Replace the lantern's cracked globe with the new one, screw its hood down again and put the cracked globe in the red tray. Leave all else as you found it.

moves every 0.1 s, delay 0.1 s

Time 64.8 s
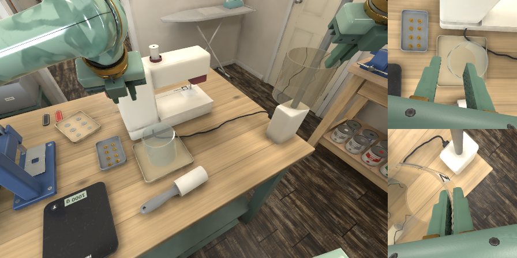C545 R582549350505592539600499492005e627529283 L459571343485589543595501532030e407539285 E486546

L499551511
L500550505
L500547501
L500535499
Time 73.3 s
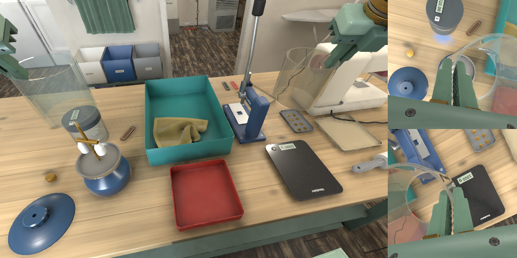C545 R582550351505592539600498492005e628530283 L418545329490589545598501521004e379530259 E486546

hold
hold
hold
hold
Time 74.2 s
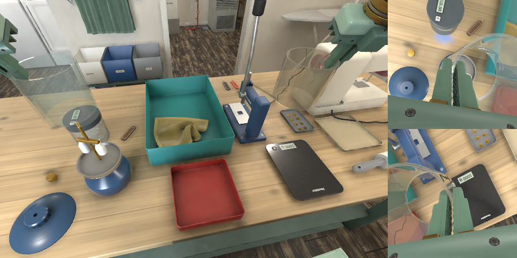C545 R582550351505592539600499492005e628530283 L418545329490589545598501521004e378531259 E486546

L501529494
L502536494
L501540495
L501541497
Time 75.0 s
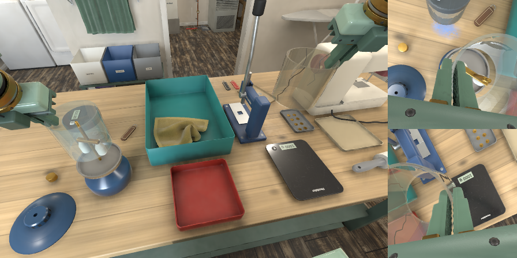C545 R582550351505592539600499492005e628530283 L419577326490589545598501521004e375551253 E486546

L500521499
L500514499
L500506499
hold
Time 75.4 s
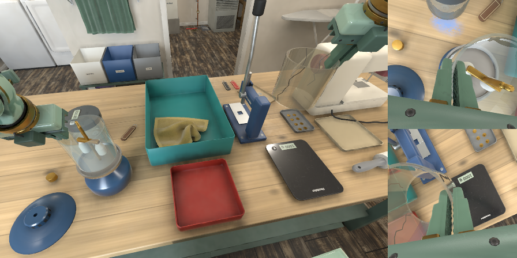C545 R582550351505592539600498492005e628530283 L419586326490589545598501521004e375555251 E486546

hold
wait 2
L501501499
L502503498
L502505498
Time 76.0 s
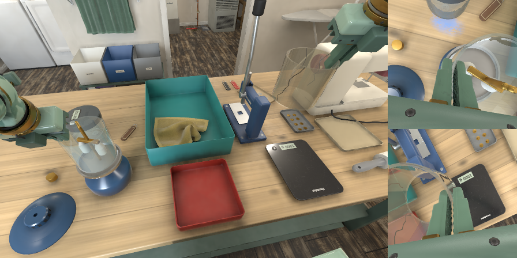C545 R582550351505592539600498492005e628530283 L419587326490589545598501521004e376556251 E486546

L501506499
L500506499
L500505499
L500502499
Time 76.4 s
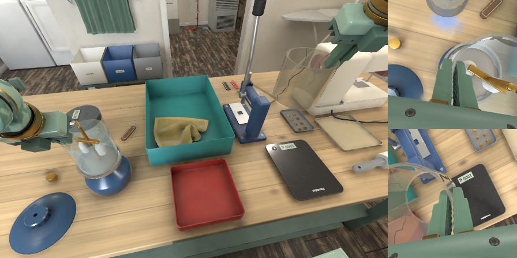C545 R582550351505592539600498492005e628530283 L419590326490589545598501521004e376557251 E486546

L500501499
hold
hold
L500501500499500500513
hold
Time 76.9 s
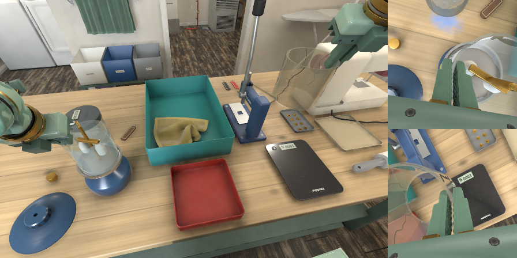C545 R582550351505592539600499492005e628530283 L419590326490589545598500521017e376557251 E486546

hold
hold
L500494499
L500484499
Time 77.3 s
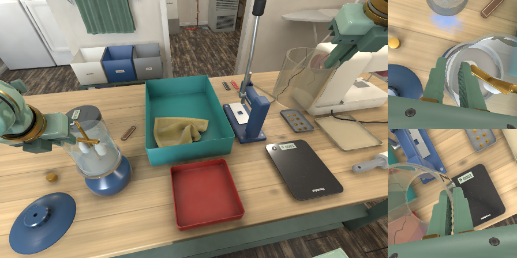C545 R582550351505592539600498492005e628530283 L419590326490589545598500521017e376557251 E486546

L499472499
L497461496499499500500
L489464486497495499500
L477480471493490498500
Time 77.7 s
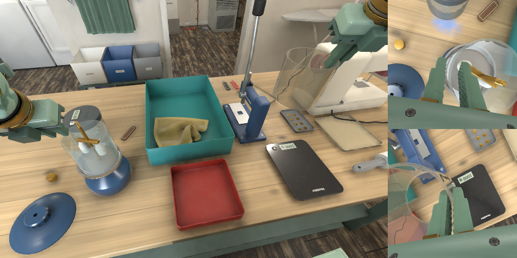C545 R582550351505592539600499492005e627530283 L417576323489590543597500524017e374548251 E486546

L469496461489486497500
L466504457488484496500
L468513459488483495500
L471523462488483494500
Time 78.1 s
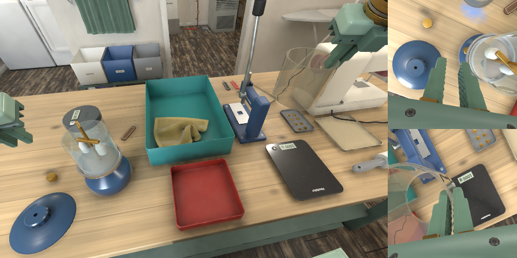C545 R582550351505592539600499492005e628530283 L405576308487595528591500542017e368542238 E486546

L477534467488483493500
L483542475489484493500
L489548483491486494500
L493550488492487494500
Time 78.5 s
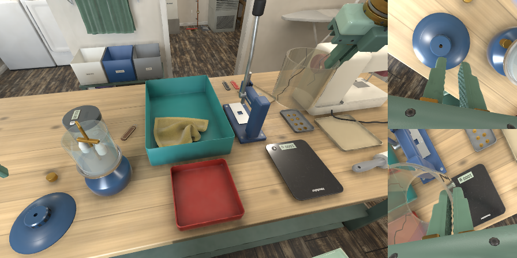C545 R582550351505592540600499492005e628530283 L396591296492599509578500563017e366546228 E486546

L496549491494489494500
L497546494496492496500
L498537496498495498500
L499525498499498499500
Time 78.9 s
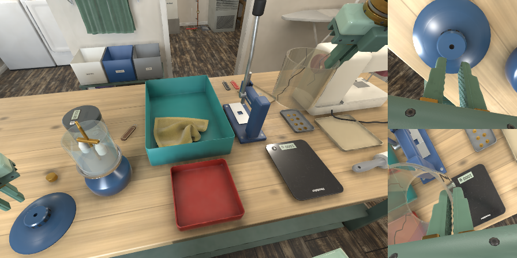C545 R582550351505592539600499492005e628530283 L395612292499600500567501574017e367552227 E486546

L500514499
hold
hold
L500499499
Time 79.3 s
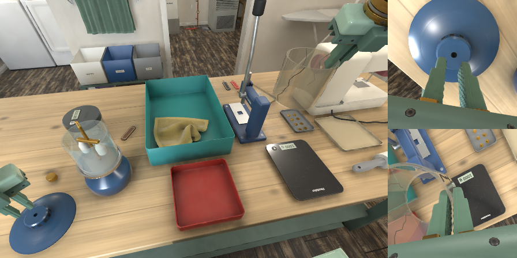C545 R582550351505592540600499492005e628530283 L394618292499600499567501574017e367553227 E486546

hold
L500500500500500500540
L500500500500500500540
L500500500500500500540
L500499499500500500522
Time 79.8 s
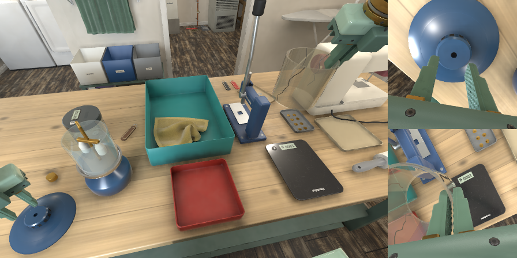C545 R582550351505592539600498492005e628530283 L394618292499600499567501574059e367554227 E486546

hold
hold
L500504500
L501513501
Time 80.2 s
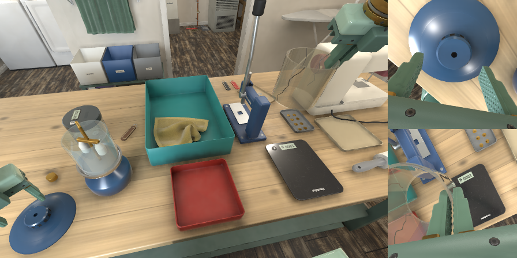C545 R582550351505592539600499492005e628530283 L394618292499600499567501574072e367554227 E486546

L501520500
L500523500
L500521500
L500517500
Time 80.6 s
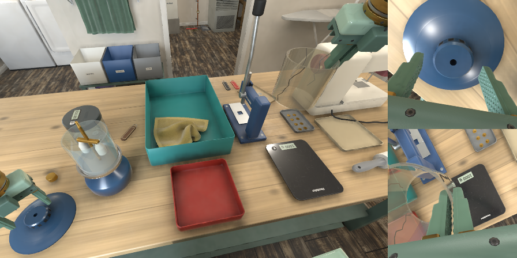C545 R582550351505592539600499492005e628530283 L395628292499600499567501574072e368558228 E486546

L500510500
L500504500
hold
L500499499
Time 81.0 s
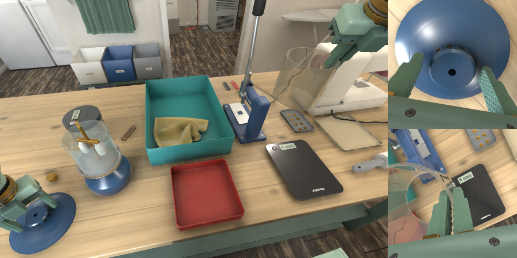C545 R582550351505592539600499492005e628530283 L395631293499600499567501574072e368559228 E486546

L500499499
L500499499501500500460
L500500500500500500460
L500500500500500500460
